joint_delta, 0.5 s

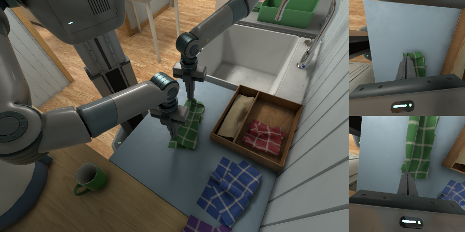R joints 70 8 -104 100 -113 77 -28, 466 66 58, 1 0 -100, 82 57 1, 2. L joints 66 52 -111 136 49 -75 38, 344 240 58, 0 0 -100, 81 59 0, 2. Torso joints 881. Base. Camera 802 -78 669, -54 25 -81, 55 83 -11

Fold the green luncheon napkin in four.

R562608537621554535550501 L594416546522634440487498 T499 B500500500
